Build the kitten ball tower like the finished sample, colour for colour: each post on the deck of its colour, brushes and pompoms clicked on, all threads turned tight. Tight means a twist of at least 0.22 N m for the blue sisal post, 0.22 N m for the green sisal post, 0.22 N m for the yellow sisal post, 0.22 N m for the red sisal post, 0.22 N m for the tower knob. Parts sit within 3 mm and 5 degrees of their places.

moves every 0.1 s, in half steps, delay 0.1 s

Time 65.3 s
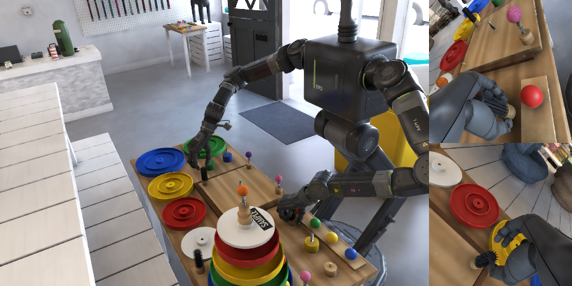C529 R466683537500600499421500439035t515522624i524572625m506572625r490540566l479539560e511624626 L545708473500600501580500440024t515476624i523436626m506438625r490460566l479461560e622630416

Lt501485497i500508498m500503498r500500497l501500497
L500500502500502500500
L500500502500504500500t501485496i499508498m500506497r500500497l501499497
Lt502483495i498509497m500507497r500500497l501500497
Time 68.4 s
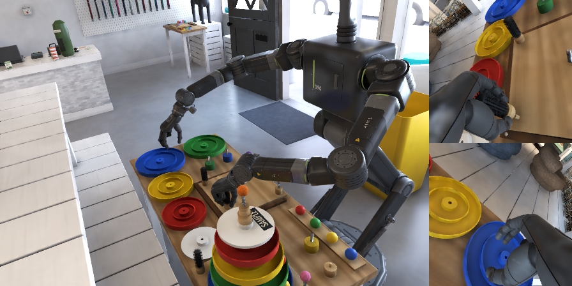C529 R430681585500600500415500447049t515515624i524579625m506579625r490540566l479539560e515615639 L488697488500600500583500444020t515473624i524437625m506439625r490457556l478459551e576634438

R502496500 L502498500500500502500t501484495i499510497m500506497
hold
hold
hold
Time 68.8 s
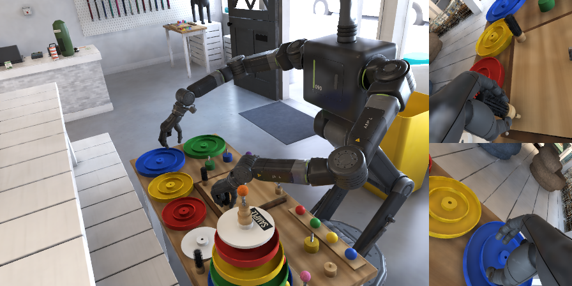C529 R430681585500600500415500447049t515515624i524579625m506579625r490540566l479539560e515615639 L488697488500600500583501444020t515473624i524437625m506438625r490457556l478459551e576634438

hold
R504496497
R504496497 L504496499
R504496497
L504498497
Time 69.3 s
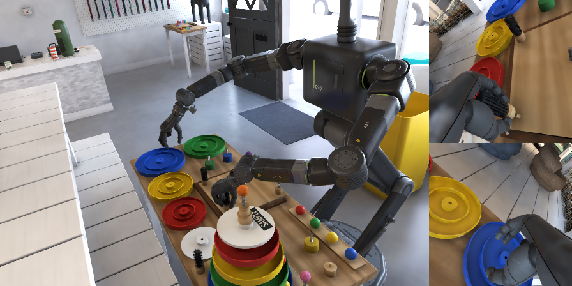C529 R431681585500600500415500447049t515515624i524579625m506579625r490540566l479539560e515615639 L488697488500600500583501444020t515473624i524437625m506438625r490457556l478459551e576634438

hold
hold
L504498501
L508500501
L513502502
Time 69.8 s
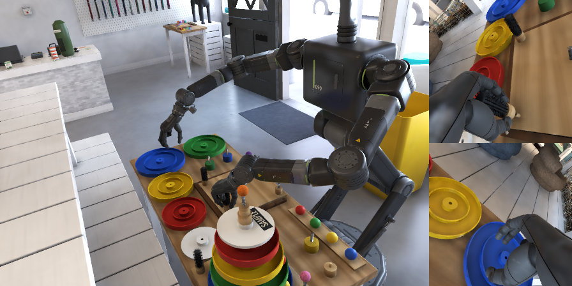C529 R431681585500600500415500447049t515515624i524579625m506579625r490540566l479539560e515615639 L489697488500600500583501444020t515473624i524437625m506438625r490457556l478459551e577635438

L514502501
L512502500
L508506499
L504510499
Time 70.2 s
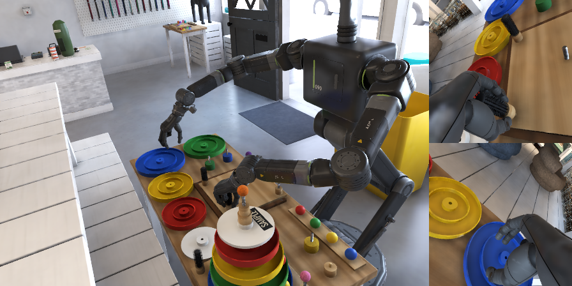C529 R431681585500600500415500447049t515515624i524579625m506579625r490540566l479539560e515615639 L491698488499600500583501444020t515473624i524437625m506438625r490457556l478459551e578635437

L502510500t503484496i498511497m500506498
L502510500
L502510500
L502512500
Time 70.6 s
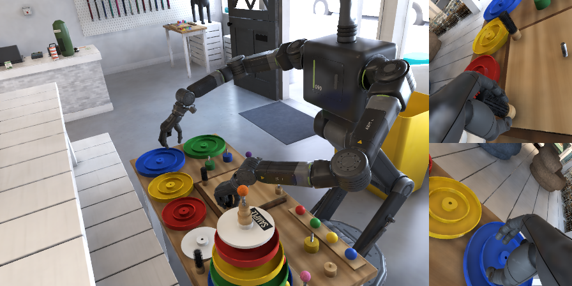C529 R431681585500600500415500447049t515515624i524579625m506579625r490540566l479539560e515615639 L491700488499600500583501444020t516473624i524437625m507438625r490457556l478459551e578636438

L502510500
L504510499
hold
hold
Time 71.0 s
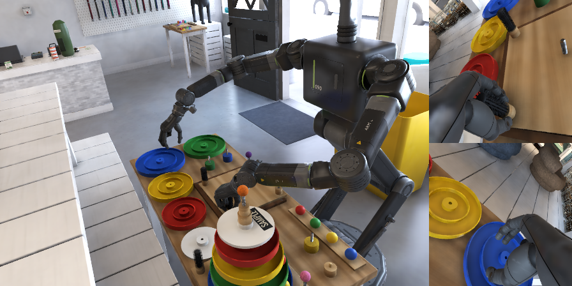C529 R431681585500600500415500447049t515515624i524579625m506579625r490540566l479539560e515615639 L491703488499600500583501444020t515473624i524437626m507438625r490457556l478459551e578637439

Lt502481494i497512495m499508497
Lt503479493i497514495
Lt503476492i497515495m499510496
Lt502487497i499508498m500505498
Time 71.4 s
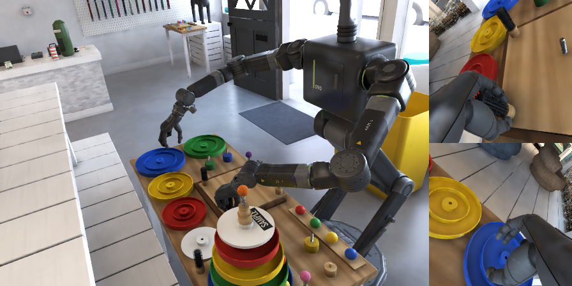C529 R431681585500600500415500447049t515515624i524579625m506579625r490540566l479539560e515615639 L491703488499600500583501444020t515473624i524437625m506438625r490457556l478459551e578637439

L502498498t500499500i500501500m501500500
L502496498t500501500i500499500m501499500
L502496500500498500500t500502500i500499500m500499500
L502490500t500502500i500498500m500498500
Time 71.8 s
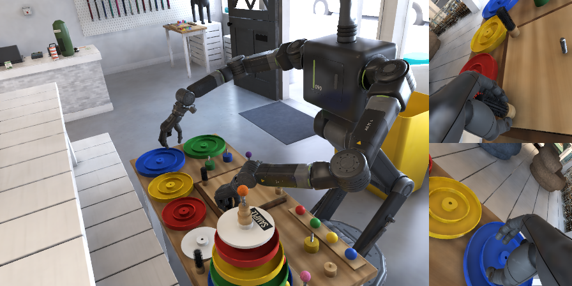C529 R431681585500600500415500447049t515515624i524579625m506579625r490540566l479539560e515615639 L491703488500600500583500444023t515474624i524435626m507436625r490457556l478459551e578637439

L504474499t500503500i500498500m500498500
L504446499t500504500i500494500m500493500r500501502l501501502
L504416497t500502500m500494500r500502506l500501503
L504408499r500501505l501503504e495458474
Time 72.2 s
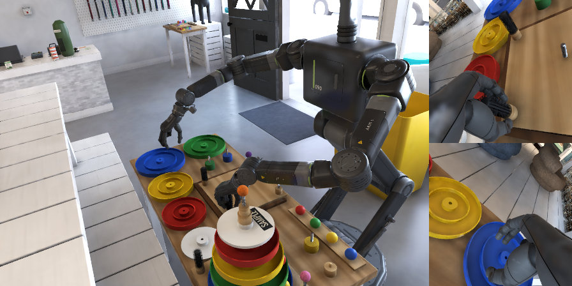C529 R431681585500600500415500447049t515515624i524579625m506579625r490540566l479539560e515615639 L491696488500600500583501445032t515478624i524431626m506431625r490458557l478459552e578634436

L504426499500502500500t500499500i500499500l501501505
L506456499r500500502
L504478499r500500502l500499503
Lr500500502l500500502
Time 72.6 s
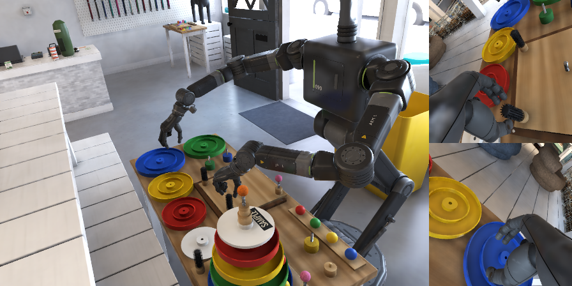C529 R431681585500600500415500447049t515515624i524579625m506579625r490540566l479539560e515615639 L492683488499600500583501444033t515477624i524429626m506429625r490459562l479461557e578629433

Lr500500502
Lr500500502
Lt500498500i500504499m500502500r500501502
Lt500496500i500507499m500505500
L500500498t500496500i500506500m500505500
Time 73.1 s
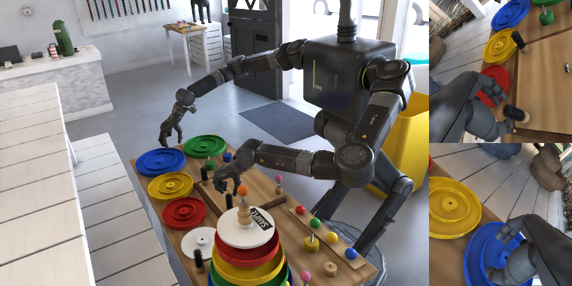C529 R431681585500600500415500447049t515515624i524579625m506579625r490540566l479539560e515615639 L492683488500600500583500444030t515476624i524431625m506430625r490459565l478461559e578629433

Lt500496500i500504500m500505500
Lt500496500i500504500m500505500
L502502500i500505500m500505500
L504506499t500496500i500504500m500505500
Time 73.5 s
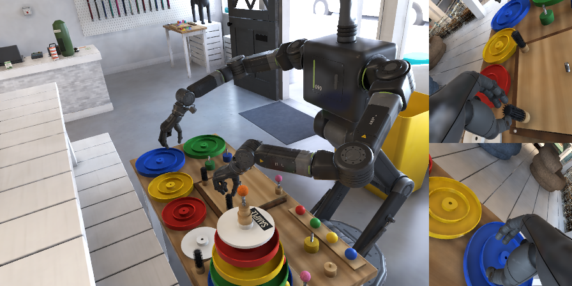C529 R431681585500600500415500447049t515515624i524579625m506579625r490540566l479539560e515615639 L491683488500600500583500444017t515471624i524439625m506438625r490460566l478461559e578629433

L504510499t500496500i500505500m500505500
L504510499t500496500i500505500m500505500
L504514499t500496500i500505500m500504501
L504518499t500498500i500505500m500503501
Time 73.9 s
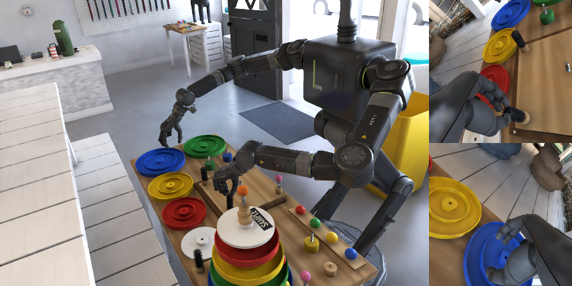C529 R431681585500600500415500447049t515515624i524579625m506579625r490540566l479539560e515615639 L491684488499600501583501444008t515468625i524445625m506445624r490460566l478461559e578629433

L506524497t500500499i500505500m500503501
L508526497m500502502
L508532497t501493499i499502499m500498501
L508536497t501486497i498502498m500498500r500500498l501500498
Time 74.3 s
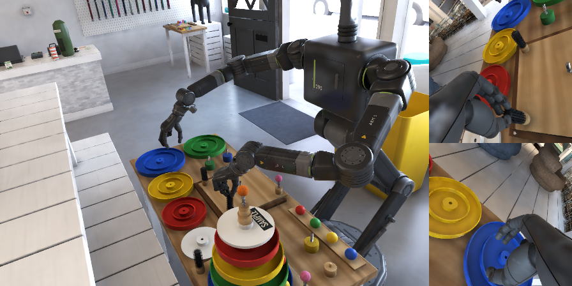C529 R431681585500600500415500447049t515515624i524579625m506579625r490540566l479539560e515615639 L491684488498600501583502444005t515470624i524449625m506451623r490460566l478461559e578630434

L509540494t502482496i498504498m500499500r500500497
R500498498 L509544494r500500497l501500497
L509548494r500500497
L509554494r500500497l501500498
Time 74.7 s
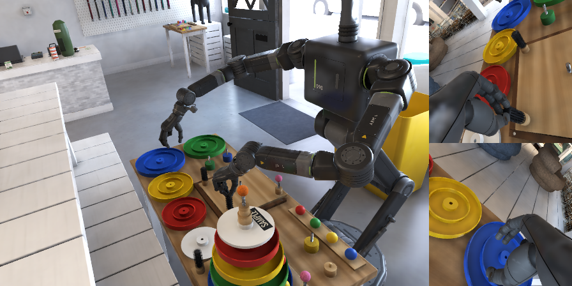C529 R431680585500600500415500447049t515515624i524579625m506579625r490540566l479539560e515615639 L491685489498600501583503444003t514466624i524445626m506450623r490460562l479461556e577630434

L495502497500500500500r500500497l500500498
R495502497
Lr500499497l500499498
Ll500499498
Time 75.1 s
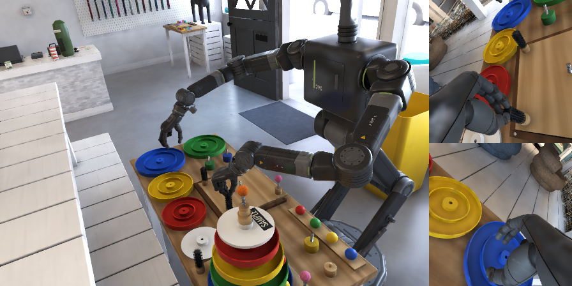C529 R431681585500600500415500447049t515515624i524579625m506579625r490540566l479539560e515615639 L490684489498600501583502444002t514465624i524446626m506450623r490460559l479461554e577630434

L502504498r500499498l500499498
Lr500499498
hold
R494496501500506500500 L500492498500500498500t502491497i499504498m500497501r500499500
R485490507500514500500 L499474496499500496500t501503499i501492500m500486502r500501504l501501502
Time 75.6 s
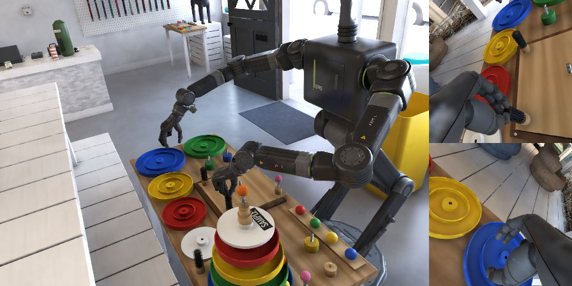C529 R431681585500600500415500447049t515515624i524579625m506579625r490540566l479539560e515615639 L490684489498600501583502444002t514465624i524446626m506450623r490458557l478459552e577630434

R463498519500530500500 L510450478500498498500t501516500i500482500m500476502r500501508l501501506
R437518532500546500500 L533432445500496500500t500522501i500480500m500477501r500502507l500501504
R424536538500558500500 L560444416500496500500i499484500r500500504
R418546539500562502500 L581468400500496500500r500500502l500500502e589472431
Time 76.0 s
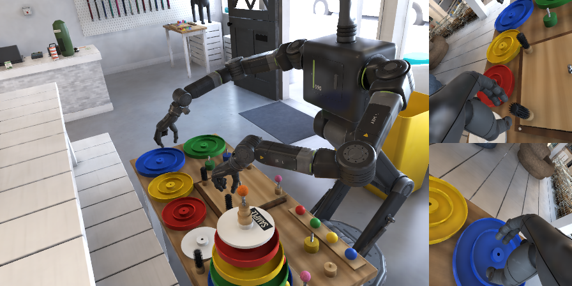C529 R423682589501600500406500465049t515515624i524579625m506579625r490540566l479539560e512616635 L492676484500600501584501445033t515477624i524430626m506428625r490460564l479461556e580626430

R435546532502552502500 L600498400500494498500i500497500r500500502e608478436
R461540519502538502500 L609512407500494498500
R483524509500522502500 L617518418500496500500l500500502
L623524429500496500500
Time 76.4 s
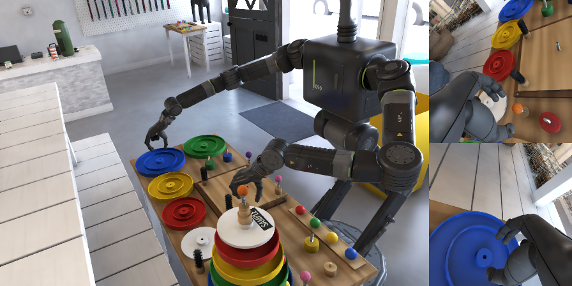C529 R409692595501600500400501502049t515515624i524579625m506579625r490540566l479539560e506622617 L513674462500600500586500449047t515484624i524423626m506422625r490460566l479461558e608621415

L627526438500494500500
R502498500502500502500 L628530446502494498500
L632532456502496498500
L632532468500496498500
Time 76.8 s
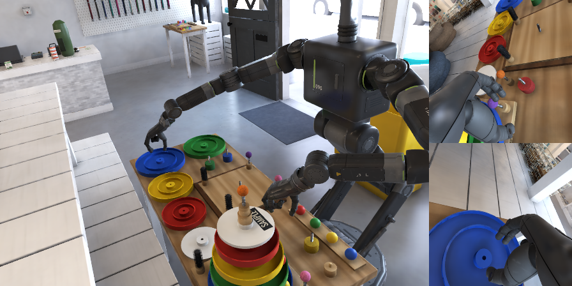C529 R409693596500600500400500504049t515515624i524579625m506579625r490540566l479539560e506622617 L539680450500600500588501452047t515484624i524423626m506422625r490460566l478461560e634613411

L633534480500494500500
L627534493
L606532503500496500500
L571528509
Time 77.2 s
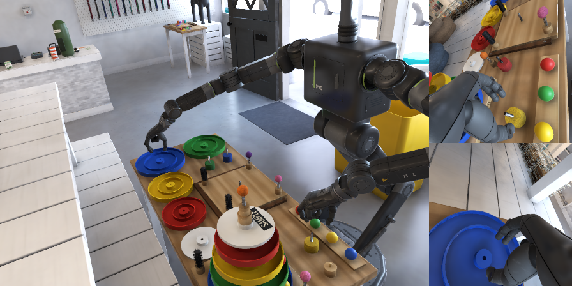C529 R409693596500600501400500504049t515515624i524579625m506579625r490540566l479539560e505622617 L566687446499600500589501455047t515484624i524423626m506422625r490460566l478461560e653601413

L536520508
hold
L502500500
hold
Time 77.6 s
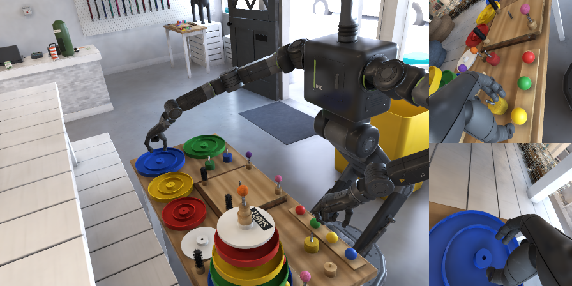C529 R409693596500600501400500504049t515515624i524579625m506579625r490540566l479539560e506622617 L572690447499600500590501456047t515484624i524423626m506422625r490460566l478461560e655600414

hold
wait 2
L498500500
R498500500
hold
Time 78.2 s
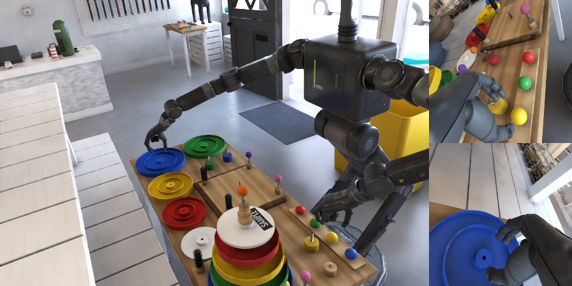C529 R409693596500600501400500504049t515515624i524579625m506579625r490540566l479539560e505622616 L572690447499600500590501456047t515484624i524423626m506422625r490460566l478461560e655600414

hold
hold
R500500502 L500502500
R500512500e506532499 L500512500e500514500
R502528500e511568496 L502528502500500498500e500530500
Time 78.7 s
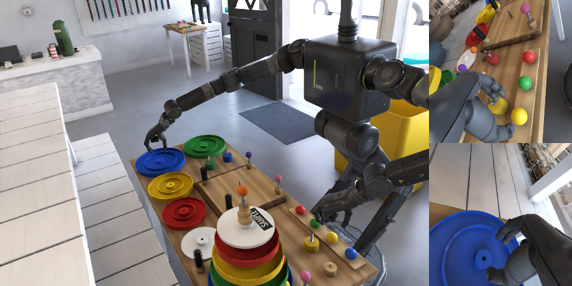C529 R408693596499600500400499504049t515515624i524579625m506579625r490540566l479539560e506624616 L572691447499600500590501456047t515484624i524423626m506422625r490460566l478461560e654601414

R504542499e513588494 L502538502e500540500
R500532502500500500500e511580492 L500532500e500534500
R498516502e510560488 L500518500e502520500
Re506532489
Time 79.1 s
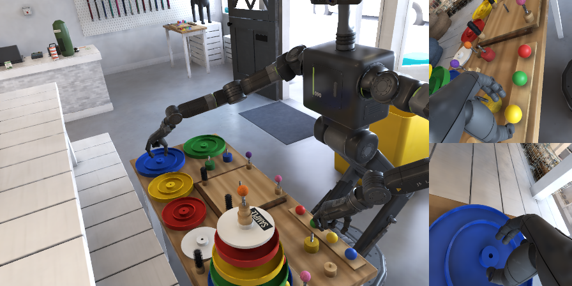C529 R409701596500600500400500504049t515515624i524579625m506579625r490540566l479539560e508640614 L572698447500600500590500456047t515484624i524423626m506422625r490460566l478461560e654608413

hold
hold
hold
hold
R500514500
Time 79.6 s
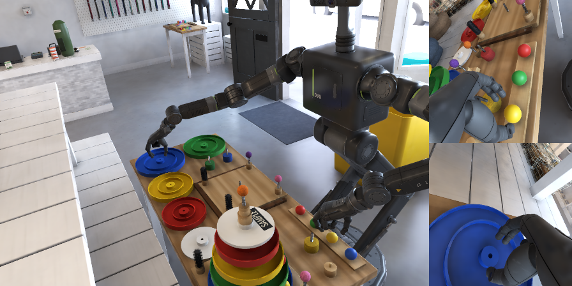C529 R409700596500600500400500504049t515515624i524579625m506579625r490540566l479539560e508641613 L572698447500600500590500456047t515484624i524423626m506422625r490460566l478461560e654608413

R500528500498500500500
R502536500
R500532500
R502520500
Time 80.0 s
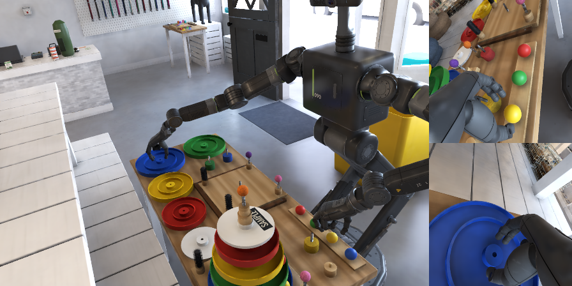C529 R409705596500600500400500504049t515515624i524579625m506579625r490540566l479539560e508642611 L572698447500600500590500456047t515484624i524423626m506422625r490460566l478461560e654608413

R500506500
hold
hold
R500500500
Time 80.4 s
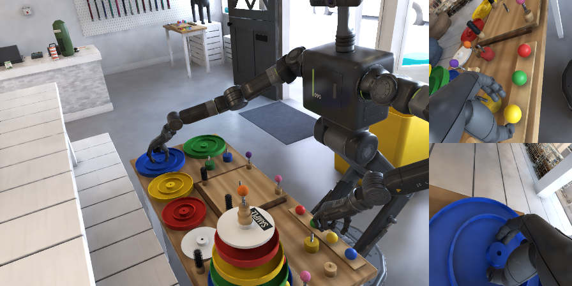C529 R409708596500600500400500504049t515515624i524579625m506579625r490540566l479539560e508642609 L572698447500600500590500456047t515484624i524423626m506422625r490460566l478461560e654608413

R500502500 L500498500
hold
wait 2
R502500500500498500500t500506500i500495500m500496500
R502498500500496500500
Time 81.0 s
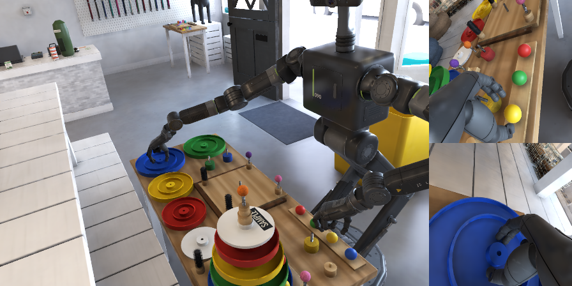C529 R408708596500600500400500504049t515515624i524578625m506578625r490540566l479539560e508642609 L572698447500600500590500456047t515484624i524423626m506422625r490460566l478461560e654608413

R500496502500496500500i500495500m500496500
R500498502500496500500t500504500i500495500m500496500
R500498502500496500500t500504500i500495500m500496500
R500498500500496500500i500495500m500496500
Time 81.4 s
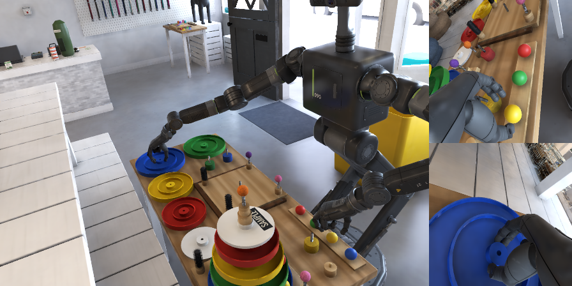C529 R409708596500600500400500500035t515521624i524571625m506572625r490540566l479539560e508642610 L572698447500600500590500456047t515484624i524423626m506422625r490460566l478461560e654608413

Rt500501500i499500500m500501500
Rt500508498i499497499m500498499r500500499l500500499
Rt501517496i499493498m500494498r500500497l501500497
Rt502522494i499488497m500490497
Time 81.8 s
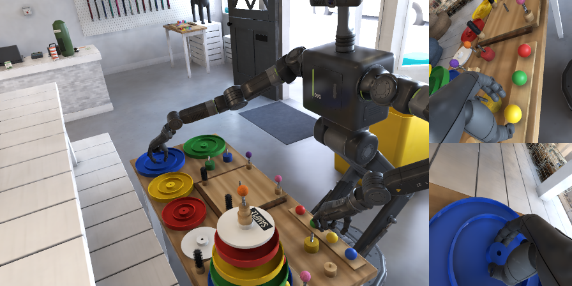C529 R409708596500600500400500499032t515523624i524570625m506571625r490540564l479539558e508642610 L572698447500600500590500456047t515484624i524423626m506422625r490460566l478461560e654608413

Rm500490497r500500497l501501497
R500488500500498500500t502521494i499488497m500489497r500500497l501500497
R502470500500494500500r500500497l500500498
R513442492500486500500r500500497l500500498
R533414478500478500500r500500497l500500498
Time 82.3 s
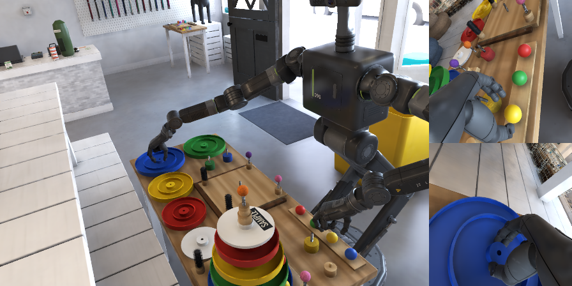C529 R409704596500600500400500497031t515524624i524570625m506571625r491540561l479539555e509642614 L572698447500600500590500456047t515484624i524423626m506422625r490460566l478461560e654608413

R558406459500470500500
R583414442500466500500i498488497r500501498l500501498
R599432429500464500500
R604440422498462498500
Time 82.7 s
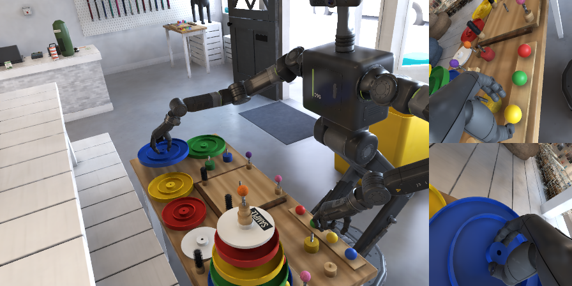C529 R421688586499600500403499476031t515524624i524570625m506571625r491540558l479540552e516642629 L572698447500600500590500456047t515484624i524423626m506422625r490460566l478461560e654608413

R607450419498462498500r499501499l500501499
R607454419500462498500e519488535
R607460419500462498500
R609460419500462498500r500502499l500501500
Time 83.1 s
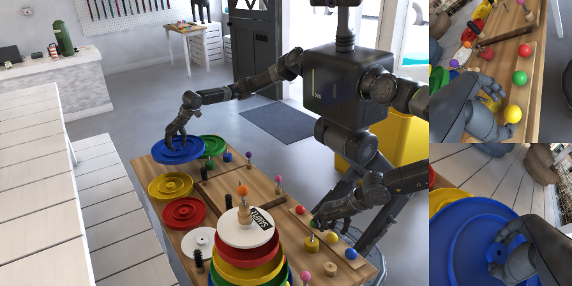C529 R443678570499600500413499451031t515524624i524570625m506571625r490541557l478541551e521640636 L572698447500600500590500456047t515484624i524423626m506422625r490460566l478461560e654608413

R609466417500464498500
R611468417500462498500
R611474417500462498500
R611476417498462498500
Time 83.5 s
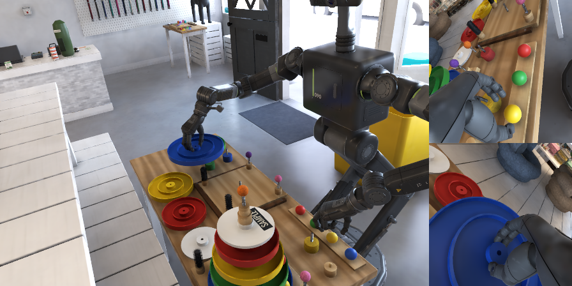C529 R465671554500600500428500430031t515524624i524570625m506571625r490543556l478542551e521641636 L572698447500600500590500456047t515484624i524423626m506422625r490460566l478461560e654608413

R610484415498464498500
R609494417500464498500
R605514420500464498500
R600536425500462500500
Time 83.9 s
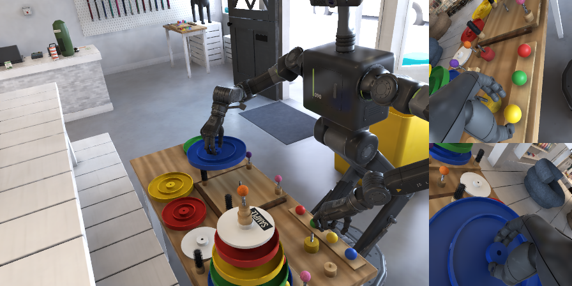C529 R488669537500600500448500414031t515524624i524570625m506571625r490543556l478542551e519646629 L572698447500600500590500456047t515484624i524423626m506422625r490460566l478461560e654608413

R582568438500464500500
R557594457500464498500
R529596479500470498500
R511576494498480498500
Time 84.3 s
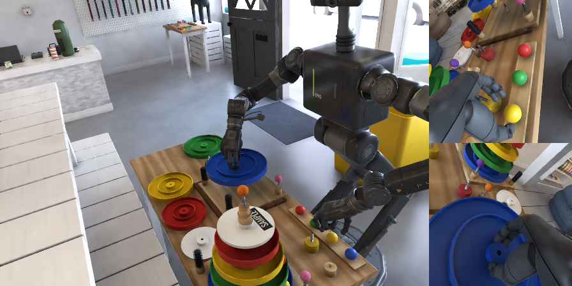C529 R503685526500600501472501404031t515524624i524570625m506571625r490543556l478542551e523654623 L572698447500600500590500456047t515484624i524423626m506422625r490460566l478461560e654608413

R500542500498490500500
R500518502
R500502502500498500500
hold
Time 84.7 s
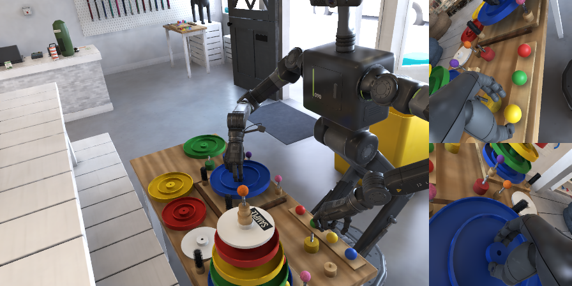C529 R504693525500600500479500402031t515524624i524570625m506571625r490543556l478542551e524655624 L572698447500600500590500456047t515484624i524423626m506422625r490460566l478461560e654608413

hold
hold
hold
R498498500
R496498501
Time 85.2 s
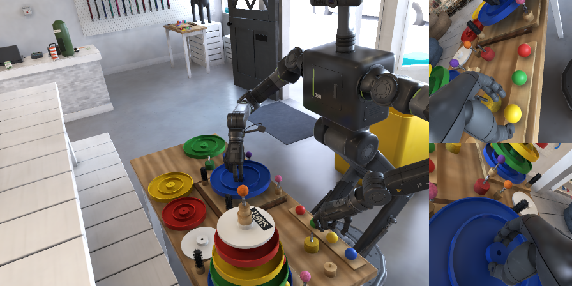C529 R504693525500600500479500402031t515524624i524570625m506571625r490543556l478542551e524655624 L572698447500600500590500456047t515484624i524423626m506422625r490460566l478461560e654608413

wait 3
R500498502
R500500500
R502504500
R500508500
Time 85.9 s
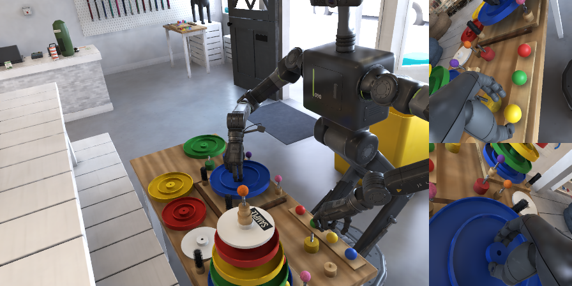C529 R503693525500600500479500402031t515524624i524570625m506571625r490543556l478542551e524655624 L572698447500600500590500456047t515484624i524423626m506422625r490460566l478461560e654608413

R500510500
R500510500
R500510502
R498510502
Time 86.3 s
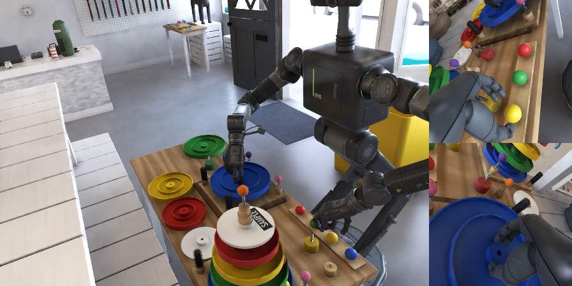C529 R504696525500600500479500402031t515524624i524570625m506571625r490543556l478542551e525656624 L572698447500600500590500456047t515484624i524423626m506422625r490460566l478461560e654608413

R498510502
R500510500
R500510500
R500510500
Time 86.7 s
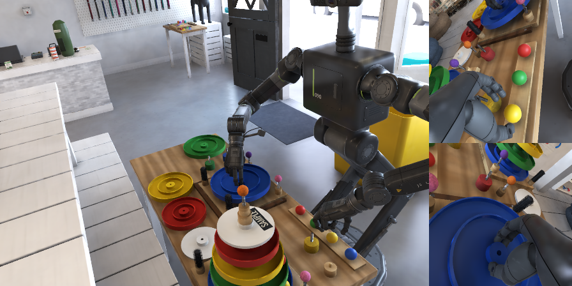C529 R504698525500600500479500402031t515524624i524570625m506571625r490543556l478542551e526657624 L572698447500600500590500456047t515484624i524423626m506422625r490460566l478461560e654608413

R498510502
R500510502
R500510502
R500510500
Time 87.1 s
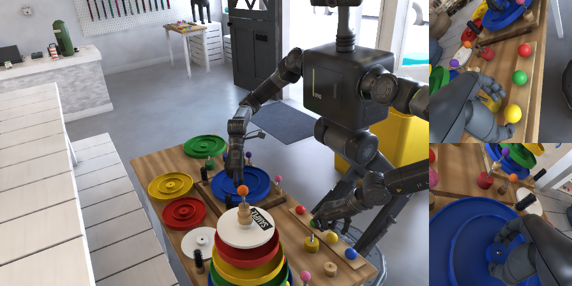C529 R504701525500600500479500402031t515524624i524570625m506571625r490543556l478542551e527657624 L572698447500600500590500456047t515484624i524423626m506422625r490460566l478461560e654608413

R498510500
R500510500
R500506502
hold
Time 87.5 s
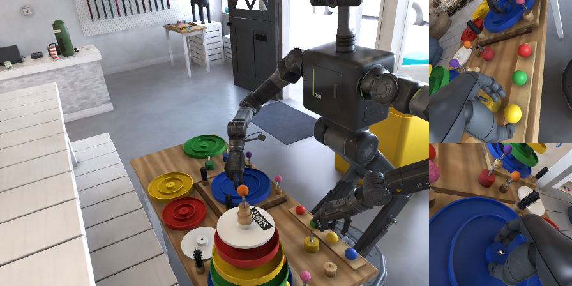C529 R504703525500600500479500402031t515524624i524570625m506571625r490543556l478542551e527658624 L572698447500600500590500456047t515484624i524423626m506422625r490460566l478461560e654608413

hold
R498498500t503520495i499489497
Rt501510498i499495499m500495498
Rt499500500i499500500m500501500
Rt500499500i500501500
Rt500499500i500502500m500502500
R500498502500498500500t500499500i500502500m500502500
R500496502t500497500i500503500m500503500
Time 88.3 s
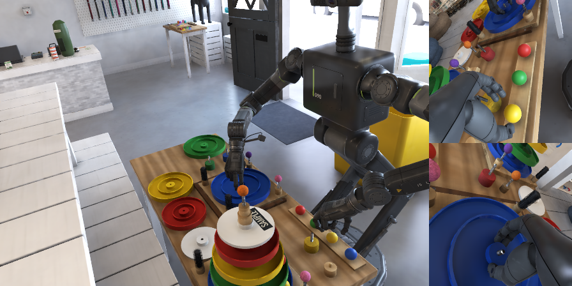C529 R504703525500600500479500402036t515521624i524572625m506573625r490543556l478542551e527658624 L572698447500600500590500456047t515484624i524423626m506422625r490460566l478461560e654608413

R498482500500498500500t500491500i500509500m500508500r500499502l500500502
R497462505500496500500t500491500i500509500m500508500r500498506l501498505
R494436525500490500500r500499504l500499503
R490424557500482500500l501498505
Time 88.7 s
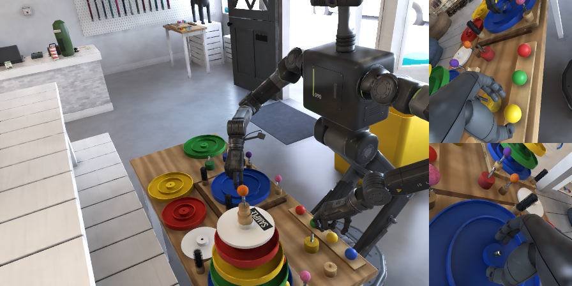C529 R503698525500600500482500402053t515513624i524581625m506581625r490541560l478541555e525655626 L572698447500600500590500456047t515484624i524423626m506422625r490460566l478461560e654608413

R483438595500474500500r500500502
R480466622500470498500
R476486637500470498500r500500502l500500502
R475496639500470498500r500500502
